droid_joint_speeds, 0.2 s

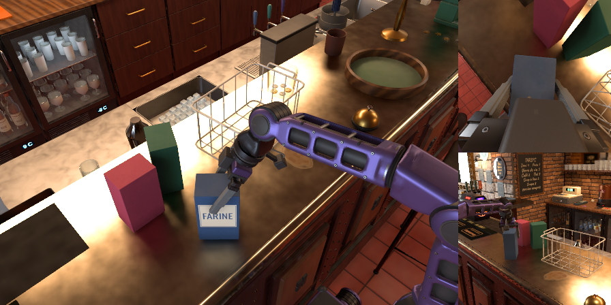R joints -53 5 -45 93 22 63 -44, 501 154 135, 33 33 -89, 72 -70 0, 80. Torso joints 107. Camera 84 501 797, 52 -49 -70, -69 -72 -1

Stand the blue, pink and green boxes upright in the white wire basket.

[0.01, 0.01, 0.00, 0.00, 0.02, 0.00, -0.01, 0.28, 0.000]
